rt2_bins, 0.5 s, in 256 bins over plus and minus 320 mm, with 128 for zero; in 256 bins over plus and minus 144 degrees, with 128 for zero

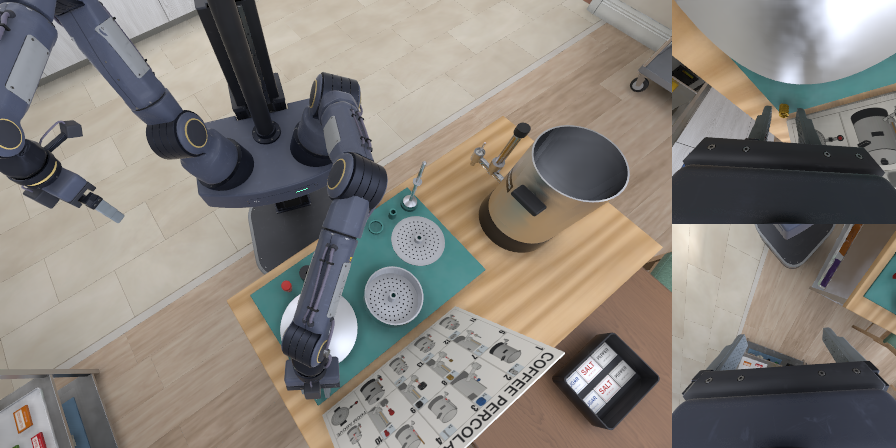R 251 -361 293, 0 0 -100, 64 77 0, 110. L 710 -27 31, 41 -8 -91, 21 98 0, 35. Base. Camera 680 55 872, -40 8 -91, 27 96 -3

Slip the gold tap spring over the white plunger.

0 128 128 128 128 128 128 0 128 128 128 128 128 128 231 128 128 128
